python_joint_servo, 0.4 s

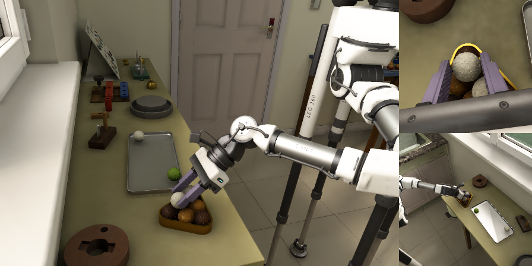R joints -55 81 102 131 145 64 -66, 729 -132 872, 66 -26 -71, -38 -93 -1, 40. Torso joints 640. Camera 1079 306 1352, -59 -65 -48, -76 65 6
arm.servo_j([-0.959, 1.412, 1.776, 2.290, 2.529, 1.125, -1.145])
arm.gripper.move(0.040)
torso.move(0.640)

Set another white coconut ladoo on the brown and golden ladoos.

arm.servo_j([-0.959, 1.413, 1.776, 2.289, 2.528, 1.123, -1.145])
arm.gripper.move(0.055)
torso.move(0.639)
